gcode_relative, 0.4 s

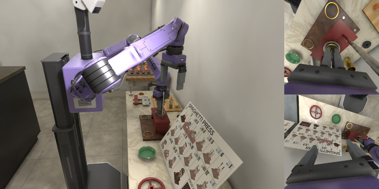R 439 -312 412, 0 0 -100, -41 91 0, 94. L 465 -43 143, 0 -1 -100, 88 48 0, 11. Base. Camera 229 -991 673, 12 90 -41, 99 -12 1

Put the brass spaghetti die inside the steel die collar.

T2 G91 G1 X-0.1 Y0.7 Z-7.0 A0.0 B0.0 C0.0 S0.0
